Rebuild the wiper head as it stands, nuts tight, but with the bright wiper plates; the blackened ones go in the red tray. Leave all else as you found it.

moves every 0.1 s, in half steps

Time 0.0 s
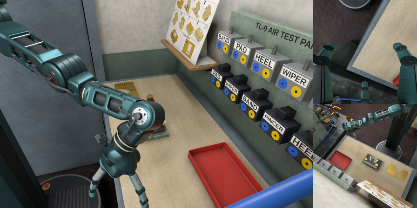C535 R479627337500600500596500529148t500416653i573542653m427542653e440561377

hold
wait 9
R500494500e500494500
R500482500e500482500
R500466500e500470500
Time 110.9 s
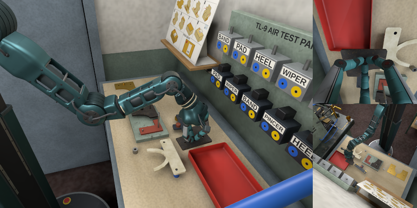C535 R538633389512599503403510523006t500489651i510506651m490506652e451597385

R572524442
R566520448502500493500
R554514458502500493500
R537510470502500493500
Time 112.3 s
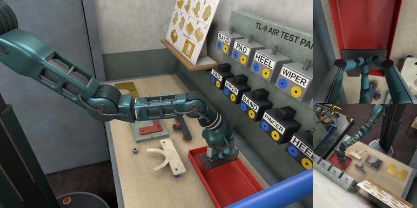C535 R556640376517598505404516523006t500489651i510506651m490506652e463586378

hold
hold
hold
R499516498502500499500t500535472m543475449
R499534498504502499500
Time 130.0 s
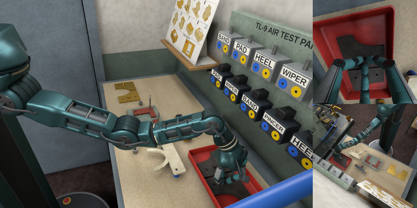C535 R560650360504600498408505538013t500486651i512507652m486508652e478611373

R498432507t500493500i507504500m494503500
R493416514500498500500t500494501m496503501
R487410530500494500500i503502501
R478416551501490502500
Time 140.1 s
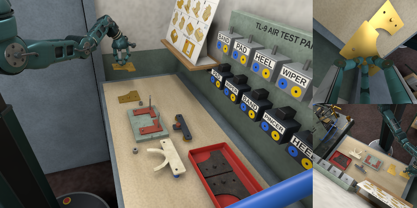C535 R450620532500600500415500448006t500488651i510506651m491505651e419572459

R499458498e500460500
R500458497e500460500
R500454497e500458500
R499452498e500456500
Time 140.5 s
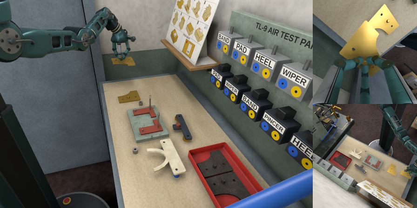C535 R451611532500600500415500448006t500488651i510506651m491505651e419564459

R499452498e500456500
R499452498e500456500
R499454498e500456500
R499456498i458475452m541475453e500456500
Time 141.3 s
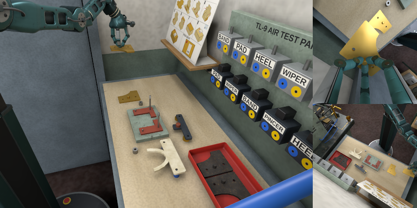C535 R451592532500600500415500448006t500488651i510506651m491505651e419545459

R499454498e500458500
R499458498e500458500
R499464498e500460500
R499474498e500468500
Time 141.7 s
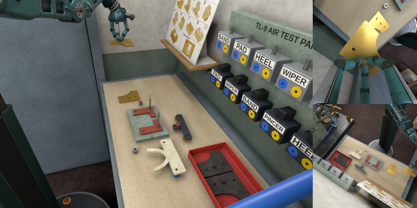C535 R450585532500600500415500448006t500488651i510506651m491505651e419536459

R499482498e500480500
hold
hold
hold
hold
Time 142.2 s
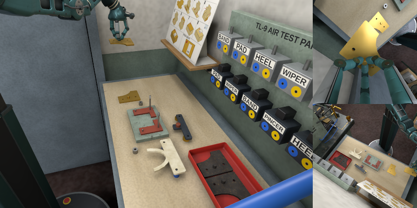C535 R450584532500600500415500448006t500488651i510506651m491505651e419534459

R500474494
R505458488
R514474467i459475451m541475453
R522504443499500498500i459475452m541475453
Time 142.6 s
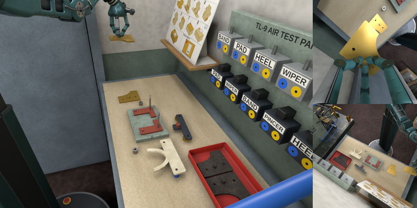C535 R452579529500600500415500448006t500488651i510506651m491505651e420538458

R529530427i459475452m541475453
R534542420499500498500i459475452m541475453
R535548416i459475452m541475453
R537548415497500497500i459475451m541475453
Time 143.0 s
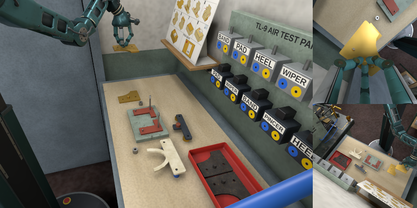C535 R459588512501600499415500448006t500488651i510506651m491505651e423557446

R536550413i459475451m541475453
R534550414i459475451m541475453
R534550414497500497500i459475452m541475454
R537550415i459475452m541475454
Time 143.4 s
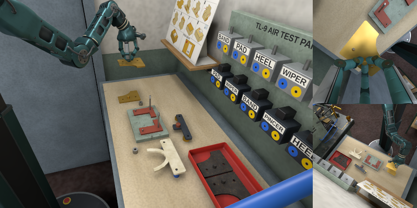C535 R467600494503600498415501448006t500488651i510506651m491505651e424572432

R537552415i459474452m541475454
R536552413496500498500i459474452m541475454
R534550414i459474452m541475454
R535550416497500497500t500537470i459474452m541475454
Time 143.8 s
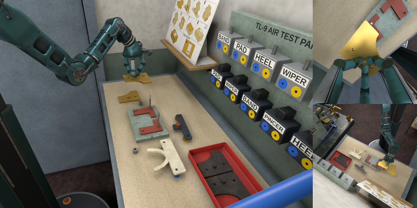C535 R476613475503600496415501448006t500488651i510506651m491505651e425582418

R532546421i459474452m541475454
R527540431i459474452m541475454
R522530449i459474451m541475453
R514520467499500498500i459474451m541475453
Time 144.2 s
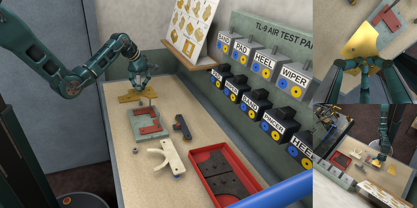C535 R482622460504600496415501448006t500488651i510506651m491505651e423587407

R505506482i459474451m541475453
R500498494i459474452m541474454
Ri459474452m541474454
Ri459474452m541474454
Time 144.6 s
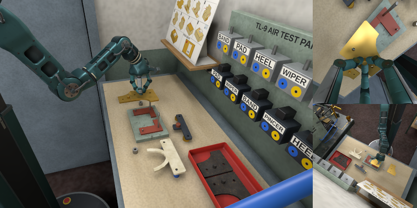C535 R483624458504600496415501448006t500488651i510506651m491505651e423587406

Ri459474452m541474454
Ri459474452m541474454
Ri459474452m541474454
Ri459474452m541474454
Ri459474452m541474454
Ri459474452m541474454
Ri459474452m541474454
R499498498i459474452m541474454
Ri459474452m541474454
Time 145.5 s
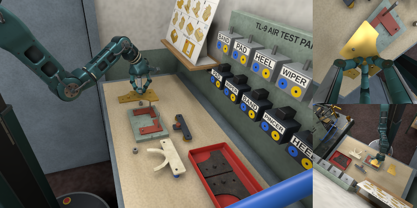C535 R483624458504600496415501448006t500488651i510506651m491505651e423587406

Ri459474452m540474454
R500496500i459474452m540474454
Ri459474452m540474454
R500498500502502499500i459474452m540474454
R498500501502506499500i459474452m540474454
R498500501499508498500i459474451m540474454
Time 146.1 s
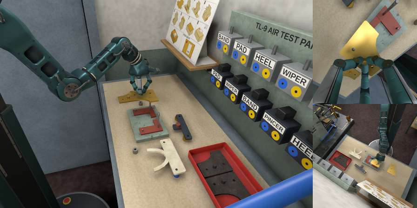C535 R483625458505600496413502450006t500488651i510506651m491505651e422588405

R500502500i459474451m540474454
R499504498i459474451m540474454
R499506498i459474451m540474454
R500504500i459474451m540474454
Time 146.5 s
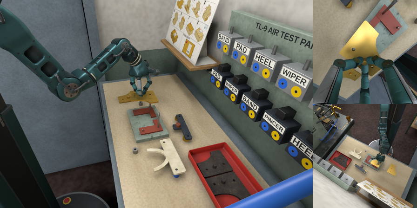C535 R483626458505600495413502451006t500488651i510506651m491505651e422588406

R500504500i459474451m540474454
R499502498i459474451m540474454
Ri459474451m540474454
Ri459474451m540474454
Ri459474451m540474454
Ri459474451m540474454
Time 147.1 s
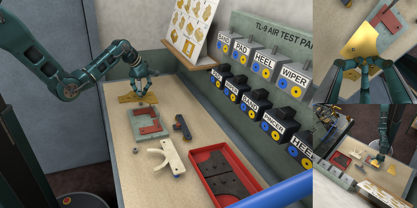C535 R483627458505600495413502451006t500488651i510506651m491505651e422588405

R499506498i459474451m540474454
R500522500i459474452m540474455
R500540500i459474451m540474454
R499552498i459474452m540474455
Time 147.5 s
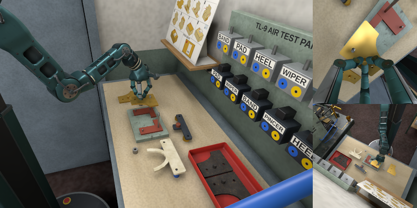C535 R483632458505600495413502451006t500488651i510506651m491505651e421588405

R499556498i459474452m540474455
R500548500i459474452m540474455
R500534500i459474452m540474455
R499520498i459474452m540474455
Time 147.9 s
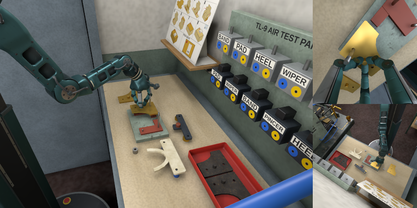C535 R483644458505600495413502451006t500488651i510506651m491505651e420589404

R499514498i459474451m540474454
R499512498i459474452m540474455
R499508498500498500500i459474452m540474455
Ri459474452m540474455
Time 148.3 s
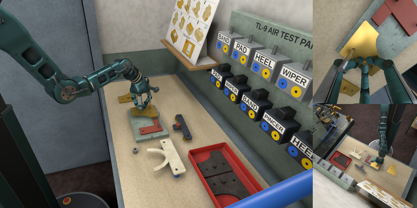C535 R483647458505600496413502451006t500488651i510506651m491505651e420589403

Ri459474452m540474455
Ri459474452m540474455
Ri459474452m540474455
R500500500t500521487i475483480m524484481
R500498500t500501500i499500500m501500500
